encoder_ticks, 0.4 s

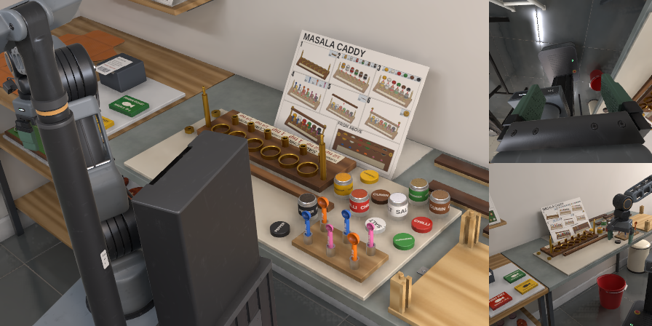R joints 32 2 108 0 69 -32, 382 -198 287, 0 0 -100, 0 -100 0, 94. Torso joints 504. Base. Camera -759 800 1096, 44 -71 -55, -88 -47 -9
2407,2076,3278,2048,2838,1689,94,504,0,0,2048

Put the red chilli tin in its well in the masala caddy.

2409,2078,3276,2048,2838,1687,94,504,11,-1,1989
